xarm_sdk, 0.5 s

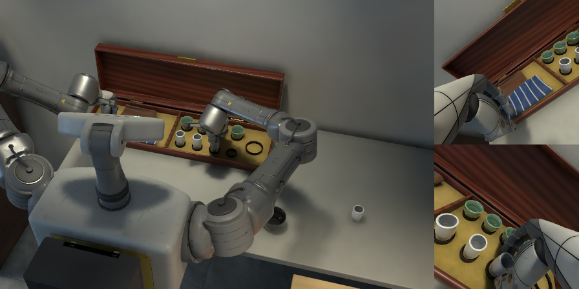R 713 -57 54, 0 0 -100, 100 0 0, 45, tips 13 20 134, 25 81 135, 7 81 135, -11 43 71. L 611 286 162, -9 0 -100, -100 -1 9, 9, tips 17 -38 135, 24 -63 135, 6 -63 136, -11 -64 132. Base. Camera -555 -356 1382, 68 16 -72, 24 -97 2
right.set_servo_cartesian([712.7, -56.9, 54.4, -180.0, 0.1, 90.2])
right.set_gripper_position(371)
right.move_thumb(13.5, 19.5, 134.3)
right.move_index(25.3, 81.2, 135.4)
right.move_middle(7.2, 80.9, 135.1)
right.move_ring(-10.9, 43.5, 71.1)
left.set_servo_cartesian([610.5, 285.9, 162.2, 174.8, -0.2, -89.6])
left.set_gripper_position(70)
left.move_thumb(16.5, -38.4, 134.6)
left.move_index(24.5, -63.1, 135.2)
left.move_middle(6.2, -63.3, 135.6)
left.move_ring(-11.5, -63.8, 131.6)
base.move(0.0, 0.0, 0.0)

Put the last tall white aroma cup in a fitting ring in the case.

right.set_servo_cartesian([699.2, -95.2, 100.3, -180.2, 0.1, 88.4])
right.set_gripper_position(375)
right.move_thumb(13.3, 19.7, 134.3)
right.move_index(25.2, 81.1, 135.4)
right.move_middle(7.1, 80.8, 135.1)
right.move_ring(-10.9, 43.1, 71.2)
left.set_servo_cartesian([610.3, 285.9, 162.3, 174.9, -0.2, -89.6])
left.set_gripper_position(72)
left.move_thumb(16.6, -38.5, 134.6)
left.move_index(24.5, -63.2, 135.2)
left.move_middle(6.2, -63.2, 135.6)
left.move_ring(-11.5, -64.0, 131.8)
base.move(0.0, -0.1, 0.0)
